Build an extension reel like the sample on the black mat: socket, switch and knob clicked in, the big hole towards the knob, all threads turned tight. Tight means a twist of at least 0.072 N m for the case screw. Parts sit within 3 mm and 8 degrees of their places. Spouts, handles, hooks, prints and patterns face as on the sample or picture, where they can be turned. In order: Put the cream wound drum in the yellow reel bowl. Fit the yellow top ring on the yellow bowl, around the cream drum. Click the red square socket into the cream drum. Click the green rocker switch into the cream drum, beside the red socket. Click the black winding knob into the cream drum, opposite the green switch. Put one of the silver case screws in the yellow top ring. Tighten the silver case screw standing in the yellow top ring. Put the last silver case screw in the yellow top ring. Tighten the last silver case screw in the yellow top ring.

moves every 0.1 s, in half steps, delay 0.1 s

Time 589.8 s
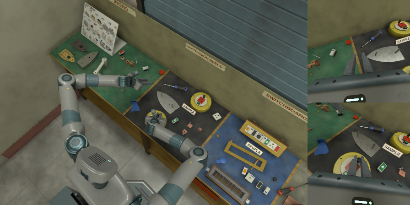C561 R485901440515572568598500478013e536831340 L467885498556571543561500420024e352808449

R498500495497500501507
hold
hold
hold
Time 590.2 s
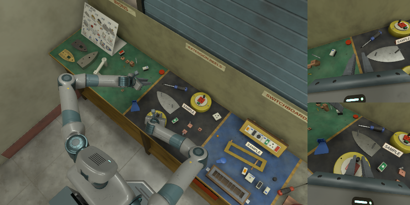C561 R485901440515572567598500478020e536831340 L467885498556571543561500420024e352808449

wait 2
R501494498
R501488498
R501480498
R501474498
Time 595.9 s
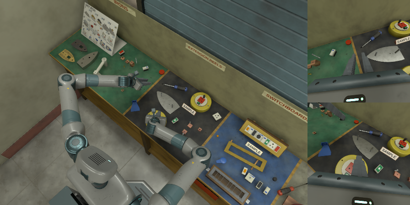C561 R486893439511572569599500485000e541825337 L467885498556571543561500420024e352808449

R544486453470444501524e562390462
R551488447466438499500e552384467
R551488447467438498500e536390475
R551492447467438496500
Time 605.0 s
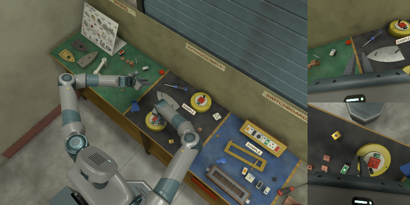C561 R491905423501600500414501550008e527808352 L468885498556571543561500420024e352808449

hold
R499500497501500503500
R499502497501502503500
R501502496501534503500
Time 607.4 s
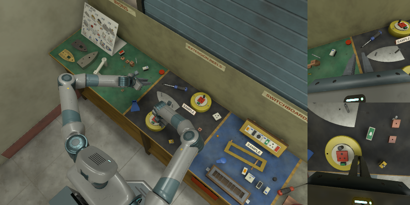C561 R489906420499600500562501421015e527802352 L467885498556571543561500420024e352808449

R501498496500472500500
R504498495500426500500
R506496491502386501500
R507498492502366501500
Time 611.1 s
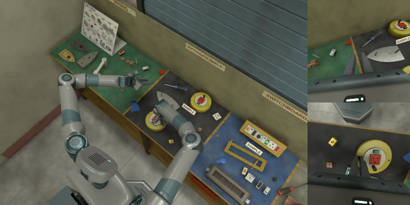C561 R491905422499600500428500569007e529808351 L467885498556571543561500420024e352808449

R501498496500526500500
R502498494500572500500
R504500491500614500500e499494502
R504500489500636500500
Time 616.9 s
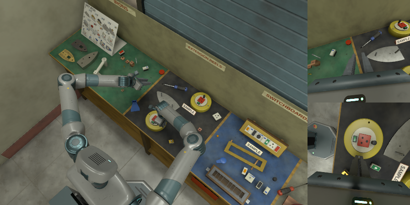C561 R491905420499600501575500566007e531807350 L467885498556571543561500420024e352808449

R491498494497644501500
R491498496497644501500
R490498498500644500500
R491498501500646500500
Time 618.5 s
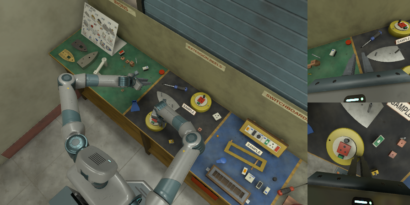C561 R490905419499600500598501482012e530806350 L467885498556571543561500420024e352808449

R509498499503358499500
R508498501500358500500
R508498501500358500500
R506498502502356501500
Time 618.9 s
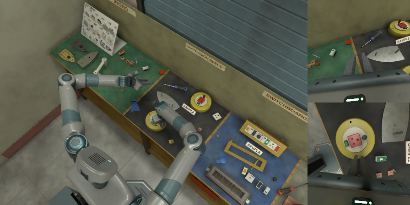C561 R491905420499600500581501559012e531808350 L467885498556571543561500420024e352808449

R505498504503356499500
R502498505503356499500
R502498507503358499500
R498498506500358500500
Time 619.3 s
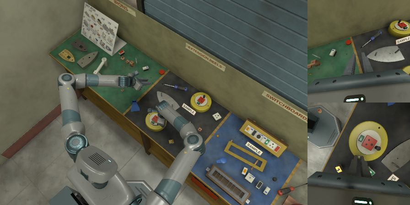C561 R492905421499600501501500600012e530809350 L467885498556571543561500420024e352808449

R498498506500356500500e486504509
R496496505500366500500
R497496503503408499500
R498496499503452499500
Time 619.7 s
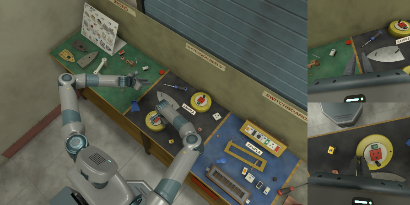C561 R491905422499600500433499574012e529809351 L467885498556571543561500420024e352808449

R499498497
hold
hold
R499498497500500500488
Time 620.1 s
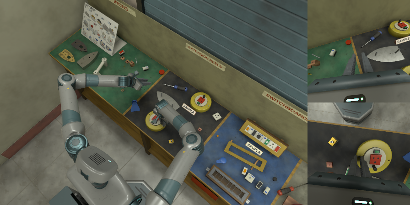C561 R491905423499600501428499569012e529809350 L467885498556571543561500420024e352808449

hold
hold
hold
R499498497500502500500
R501498496500534500500
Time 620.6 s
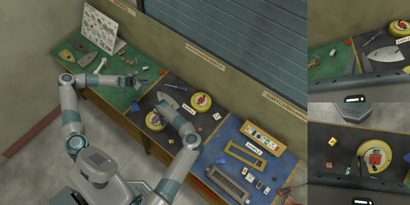C561 R491905423499600500428499569007e529809350 L467885498556571543561500420024e352808449

R503498493499580502500
R504498491499620502500
R503498488499638502500
R501498487498642499500
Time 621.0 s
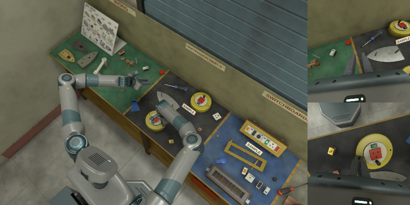C561 R492905421499600501485499599007e530809350 L467885498556571543561500420024e352808449

R498498488498642499500
R498498488497642501500
R495498490499642502500
R494498489499644502500e500494500
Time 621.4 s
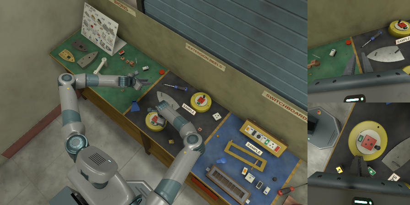C561 R492905420499600500553500585007e531808349 L467885498556571543561500420024e352808449

R493498491500644500500e497492503
R492498493500644500500e493494506
R491498494498642499500e491498505
R491498496497642501500e488498508
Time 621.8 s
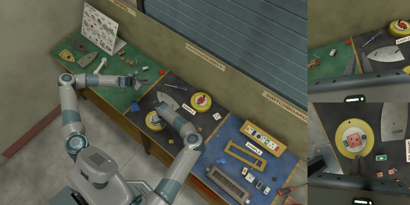C561 R490905419500600500600500509007e531807350 L467885498556571543561500420024e352808449

R490498498499644502500
R491498501499646502500
R493498502500622500500
R496498500500578500500
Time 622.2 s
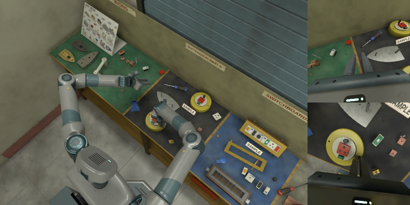C561 R489905420499600500582501442007e529806351 L467885498556571543561500420024e352808449

R498498499500536500510
R499498497500510500505
hold
hold
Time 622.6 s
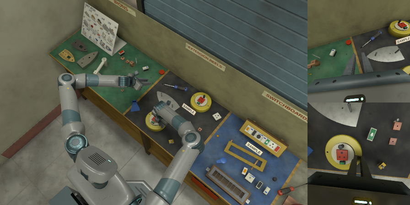C561 R489905420499600500572501430012e529806351 L467885498556571543561500420024e352808449

R501498496500474500500
R504498495502430501500
R507498494502388501500
R509498493502364501500
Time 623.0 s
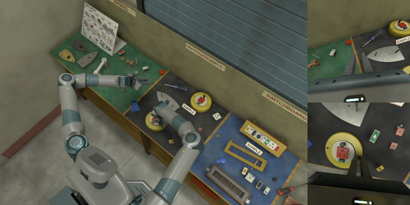C561 R489905420499600500593501464012e530806350 L467885498556571543561500420024e352808449

R509498495501358498500
R508498497501356498500
R509498499503358499500
R508498501502358501500
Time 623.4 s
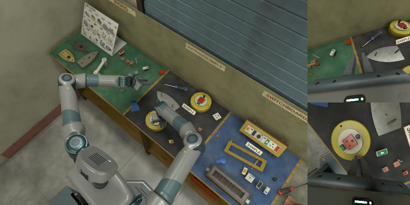C561 R490905419499600500594500534012e530807350 L467885498556571543561500420024e352808449

R507498503502358501500
R505498504502358501500
R505498504503358499500e494504504
R502498505501358498500
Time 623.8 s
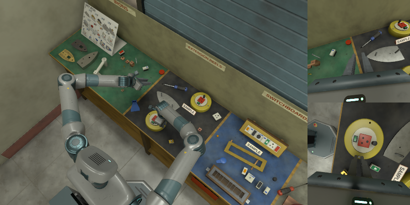C561 R492905421499600500540500592012e531809349 L467885498556571543561500420024e352808449

R502496505501356498500
R498496506500356500500
R498498506502354501500
R496498505502370501500
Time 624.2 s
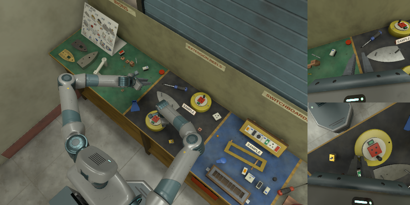C561 R492905422499600500450499587012e530809350 L467885498556571543561500420024e352808449

R497498503503412499500
hold
hold
R500498496500498500500
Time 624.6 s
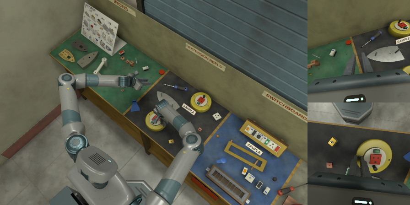C561 R491905423499600501428499570012e529810350 L467885498556571543561500420024e352808449

R500498496
R500498496500500500488
hold
hold
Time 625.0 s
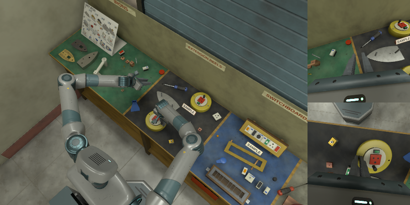C561 R491905422499600500428499569007e529810350 L467885498556571543561500420024e352808449

hold
R499498497500504500500
R501498496500538500500
R503498493500584500500
R504498491499622502500
R503498488499638502500e503494499
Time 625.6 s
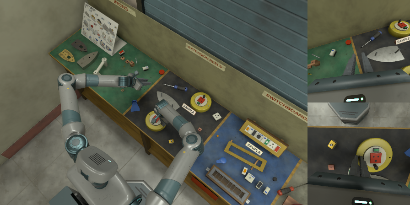C561 R492905422499600500458499591007e530810350 L467885498556571543561500420024e352808449

R501498487499642502500
R498498488498642499500
R498498488498644499500
R495498490497644501500
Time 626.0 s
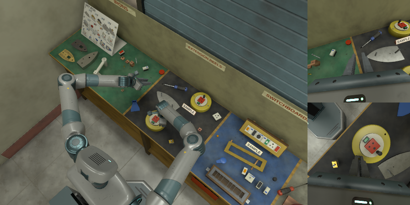C561 R492905421499600500527500596007e530808350 L468885498556571543561500420024e352808449

R493498491499642502500
R492498493499642502500
R492498493500642500500
R491498494500642500500
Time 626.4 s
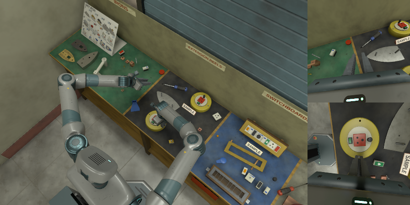C561 R491905420499600500589501546007e531807350 L467885498556571543561500420024e352808449

R491498496500642500500e491496507
R490498498499644502500e487496512
R491498501497646501500e486492509
R493498502499620502500e487500510
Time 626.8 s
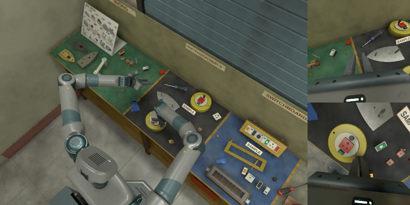C561 R489905419499600501594501467007e530806350 L467885498556571543561500420024e352808449

R496498500500574500510
R498498499500532500505
R499498497
hold
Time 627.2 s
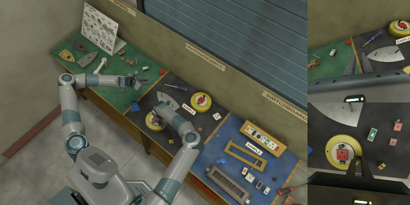C561 R489905420499600500572501430012e529806351 L467885498556571543561500420024e352808449

hold
R501498496500470500500
R505498493502424501500
R507498494502382501500
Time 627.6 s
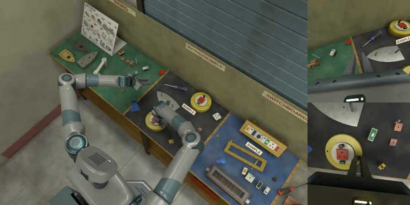C561 R489905420499600500586501449012e529806351 L467885498556571543561500420024e352808449

R509498493503362499500
R509498495503358499500
R510498497503358499500
R509496499500358500500
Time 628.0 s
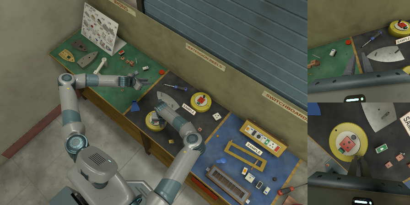C561 R490905419499600501596501526012e531807350 L467885498556571543561500420024e352808449

R508496501500358500500
R507496503503358499500
R505498504503358499500e495504502
R505498504503356499500
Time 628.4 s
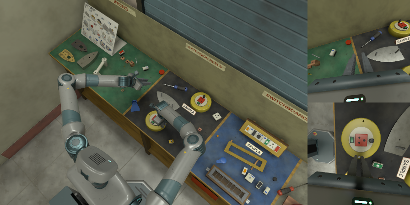C561 R492905420499600501556500583012e531808349 L467885498556571543561500420024e352808449

R502498505500356500500
R500498506500358500500
R498498506500356500500
R498498506503354499500
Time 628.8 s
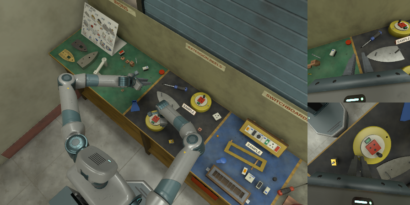C561 R492905422499600500477500597012e530809350 L467885498556571543561500420024e352808449

R496498505503374499500
R497498503502418501500
hold
R499498497500488500500
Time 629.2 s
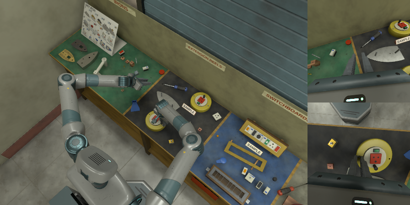C561 R491905423499600500429499570012e529810350 L467885498556571543561500420024e352808449

hold
hold
R499496497500500500488
hold
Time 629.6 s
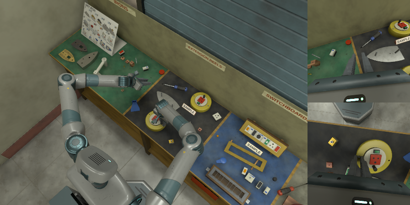C561 R491905423499600500428499569007e529810350 L467885498556571543561500420024e352808449

hold
hold
R499498497500506500500
R502498494500544500500
R503498493500590500500
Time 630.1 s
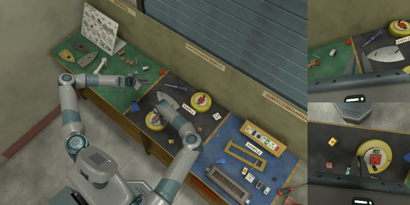C561 R491905422499600500437499577007e529810350 L468885498556571543561500420024e352808449

R504498491500626500500e503492497
R503498488500638500500
R501498487500642500500
R498498488499642502500
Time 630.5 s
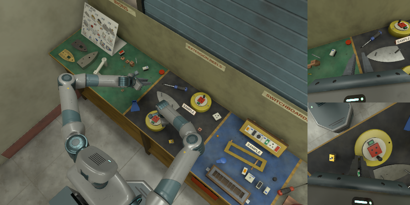C561 R492905421499600501509499600007e530808350 L467885498556571543561500420024e352808449

R496498488499642502500
R495498490499642502500
R493498491497642501500
R492498493497642501500
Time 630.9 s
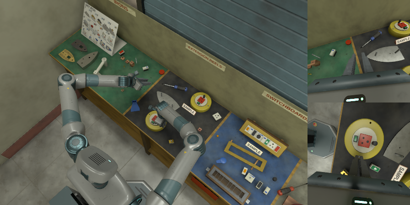C561 R491905420499600500579500562007e531808349 L467885498556571543561500420024e352808449

R492498493497642501500
R491498494500644500500e490494509
R491498496500644500500
R490498498500644500500
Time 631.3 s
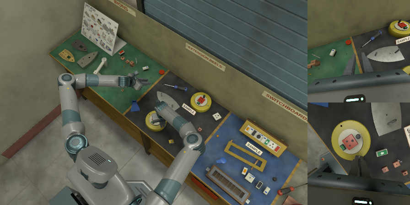C561 R490905419499600500600501495007e530807350 L467885498556571543561500420024e352808449

R491498501499644502500
R493498502499614502500
R496498500499570502510
R499498497500528500505
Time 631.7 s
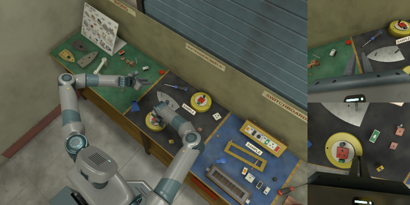C561 R489905420499600500574501433017e529806351 L467885498556571543561500420024e352808449

hold
hold
hold
R501496496500466500500
R504496495502420501500
